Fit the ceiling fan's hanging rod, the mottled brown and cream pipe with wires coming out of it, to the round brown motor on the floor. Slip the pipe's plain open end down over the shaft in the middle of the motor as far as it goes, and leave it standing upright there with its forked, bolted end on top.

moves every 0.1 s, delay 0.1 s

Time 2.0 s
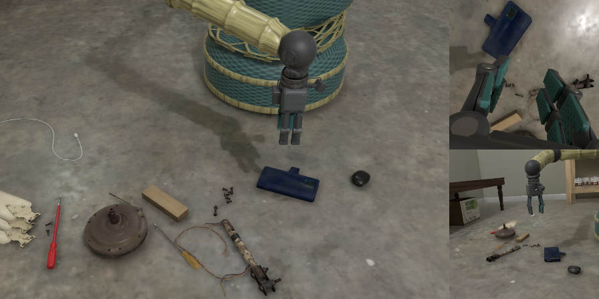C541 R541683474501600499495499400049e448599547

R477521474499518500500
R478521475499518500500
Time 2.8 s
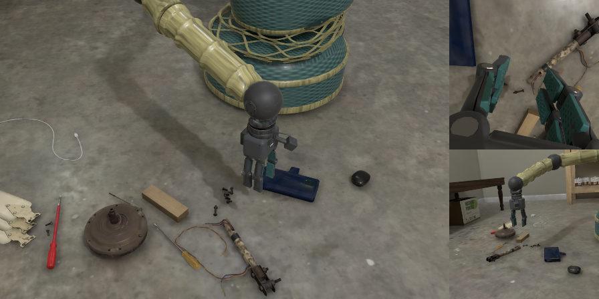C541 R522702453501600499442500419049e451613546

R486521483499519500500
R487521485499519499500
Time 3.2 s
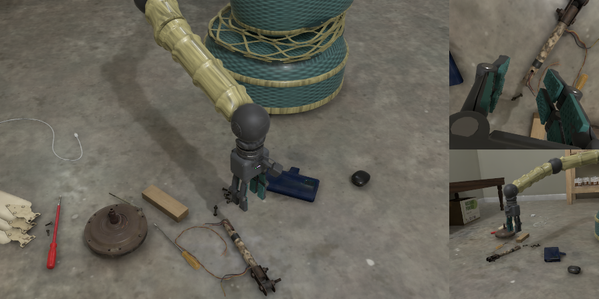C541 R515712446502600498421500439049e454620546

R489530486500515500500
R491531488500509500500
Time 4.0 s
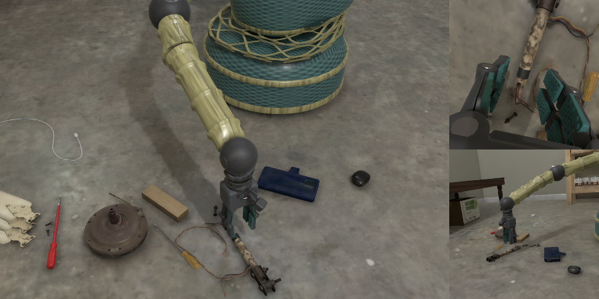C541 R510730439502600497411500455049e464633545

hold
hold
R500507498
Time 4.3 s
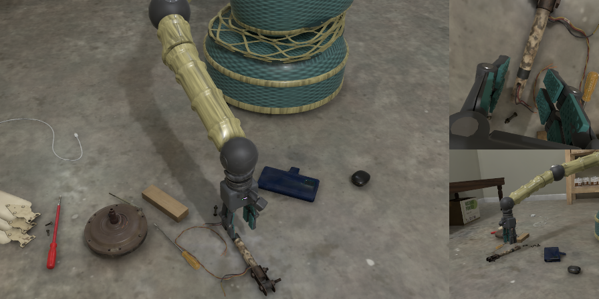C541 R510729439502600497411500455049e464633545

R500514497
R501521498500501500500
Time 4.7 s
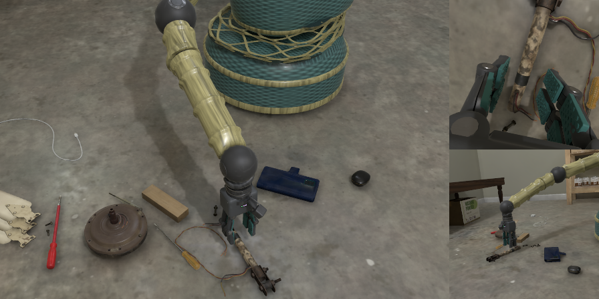C541 R510736438502600497410500456049e468637545

R500520499
R500514499
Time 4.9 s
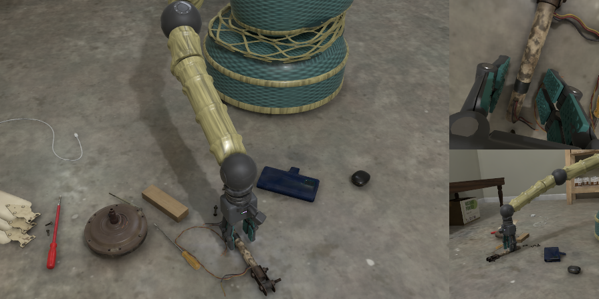C541 R510742438502600497410500456049e471640546

R500509499
R500505500
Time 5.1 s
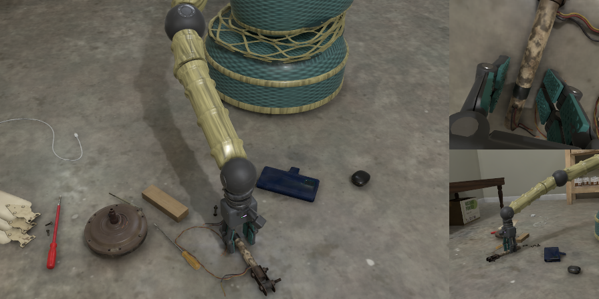C541 R510744438502600497410500456049e474643546

hold
hold
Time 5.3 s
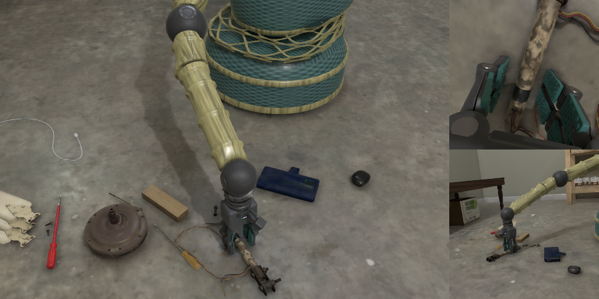C541 R511745438502600497410500456049e475643546

hold
R500499500500500500460
R500500500500500500460
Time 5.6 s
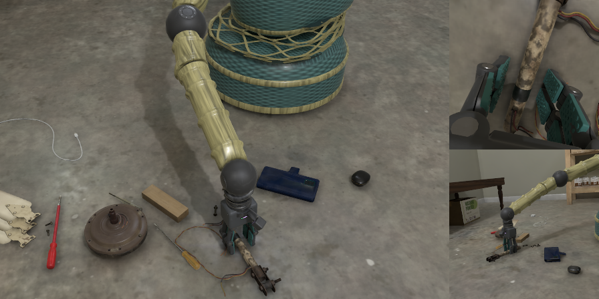C541 R510745438502600497410500456049e474643546

R500500500500500500460
R500500500500500500469
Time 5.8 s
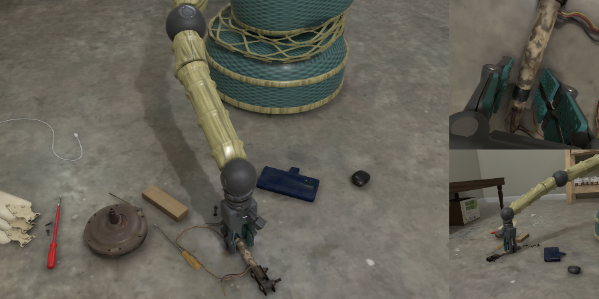C541 R510745438501600497410500456031e474643546

hold
hold
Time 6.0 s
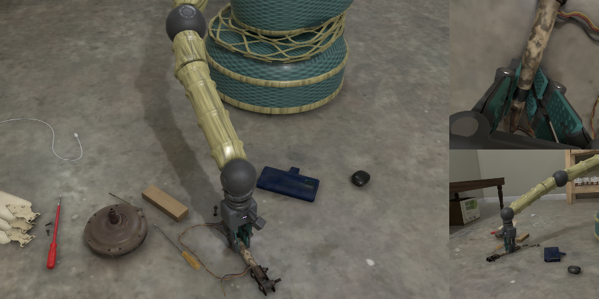C541 R510745438501600497410500456019e474643546

R500498500
R500491500
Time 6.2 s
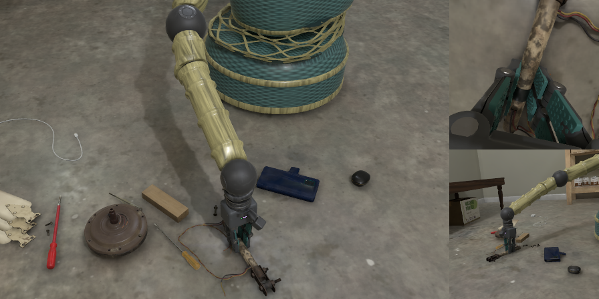C541 R510745438501600497410500456019e474643546

R500482500
R497471500
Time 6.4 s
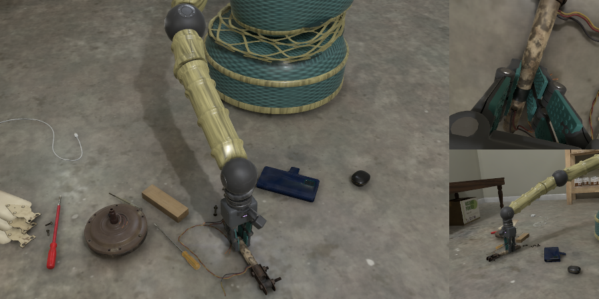C541 R510743438501600497410500456019e474642546

R493463500498500499500
R488455501495500497500
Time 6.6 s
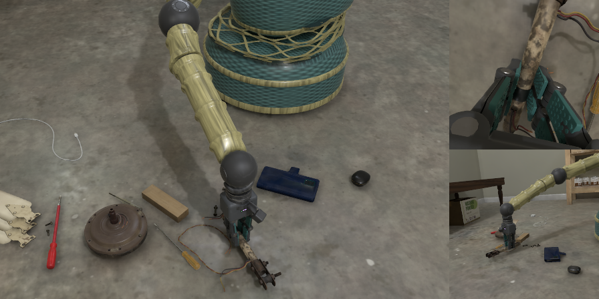C541 R510736438501600497410499456019e470639546

R483453502491500495500
R479455503487500493500
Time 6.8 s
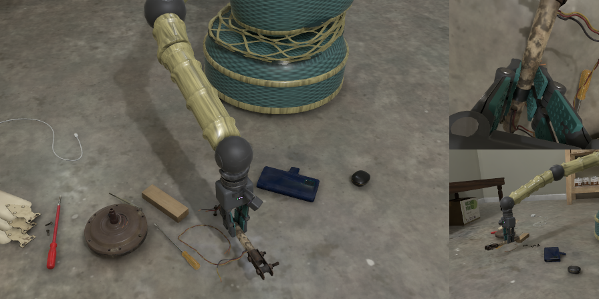C541 R507727439503600492410499456019e461632546

R477459504485500492500
R475464504485500491500
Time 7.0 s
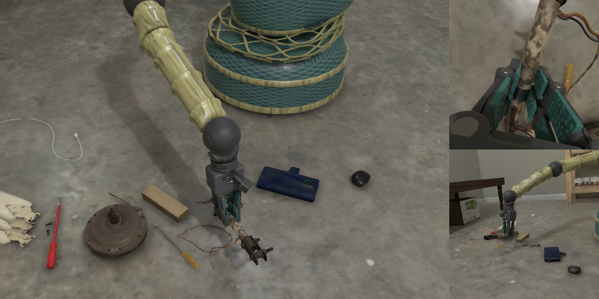C541 R502717439508598481410499456019e447626550

R473466504484500491500
R470469504484500491500
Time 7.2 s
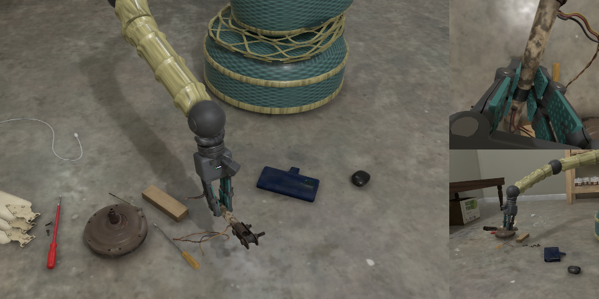C541 R497710440514594470410499456019e434622555

R468471505484500491500
R467472505484500491500
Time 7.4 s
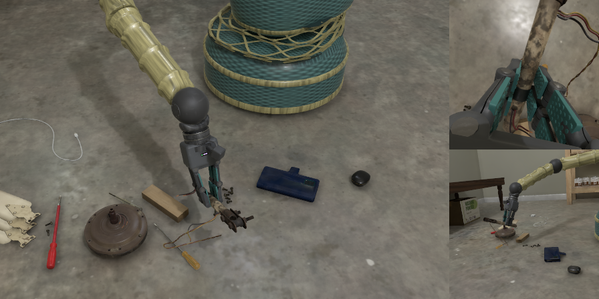C541 R490704441520589459410500456019e422619562

R466474506484500492500
R465478506484500492500
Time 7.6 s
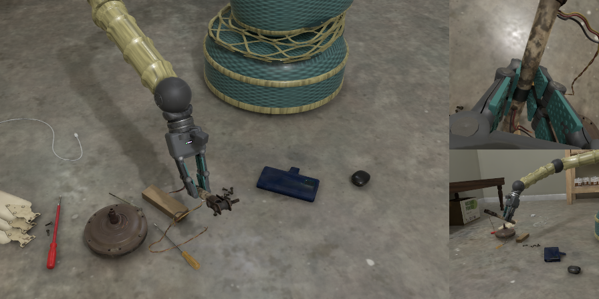C541 R483698442525582449410500456019e412619570

R464480506483500492500e464515541
R464483506483500492500
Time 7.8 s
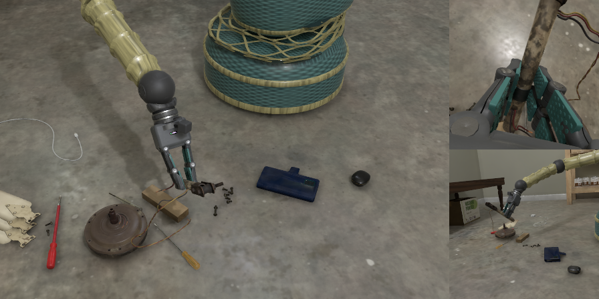C541 R475693444530574439410500456019e403620578

R464486506484500492500
R465488506484500492500
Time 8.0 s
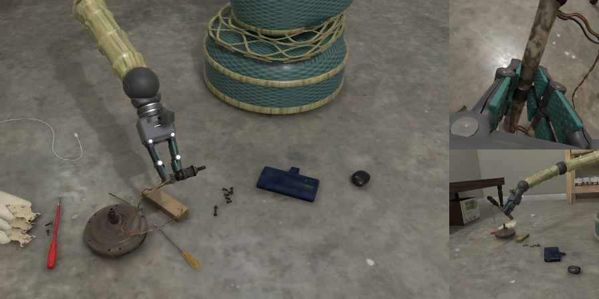C541 R467690445534564431410500456019e396624587

R466490506484500492500e481518533
R472494506486499493500e486515527
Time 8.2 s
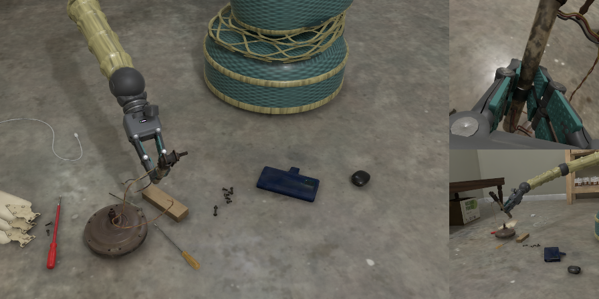C541 R460687446537553424410500456019e391627595

R477497505489500494500e491510518
R480498503490500494500e494519519
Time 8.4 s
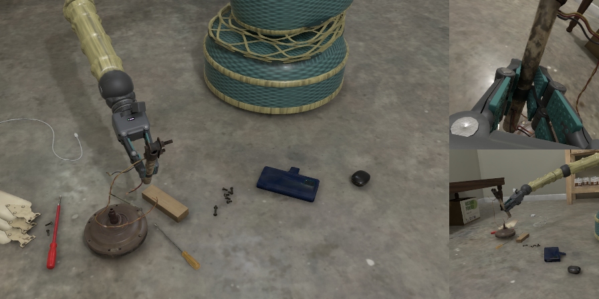C541 R454686448540543419411500455019e388630601

R481499503490500495500
R483501503491500496500
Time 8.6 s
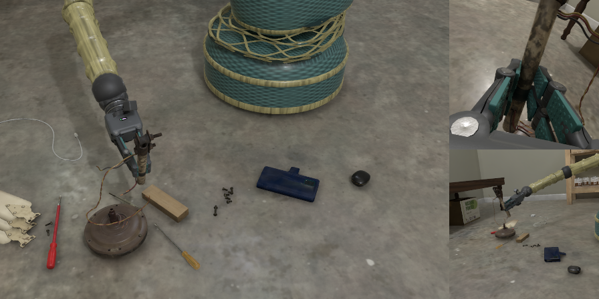C541 R449686448542536417410500455019e386634605

R484501503491500496500e513563525
R483502503490501495500e518563524
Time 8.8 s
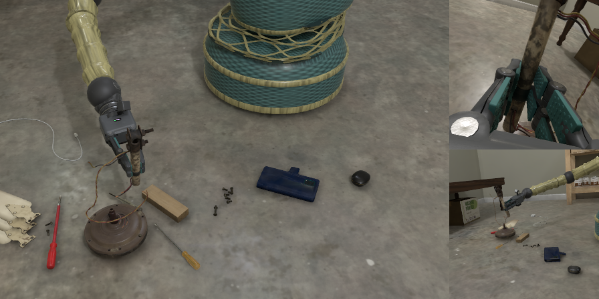C541 R446686449543530415411500455019e387646611

R482504503490501495500e524563522
R480508504490500495500e528560519
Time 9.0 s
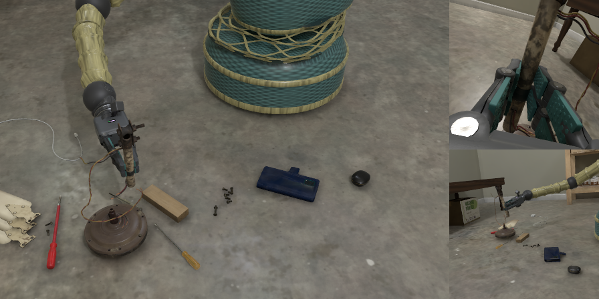C541 R442687450543522413410500456019e391659616

R480509505490500496500e529553516
R481515504493501497500e526542511
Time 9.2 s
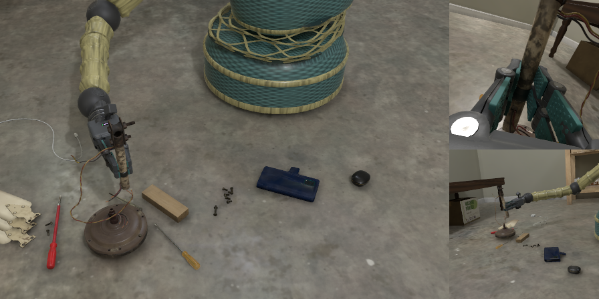C541 R437689451545514412411501455019e397671620

R483519503496501498500e521530507
R488518502
